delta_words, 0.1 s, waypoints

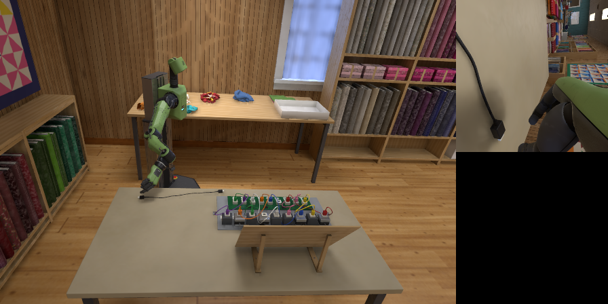R -406 898 1202, -74 65 -16, 20 -2 -98, 18, tips 15 24 124, 15 70 126, 7 44 74, -10 40 66. Base. Camera 1801, 3 47 88, 100 -6 0

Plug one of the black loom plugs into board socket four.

R left 1 down 21 tipnear 1 cw 1 close 1t500501501i500500500m500500499r500501499 B499500499
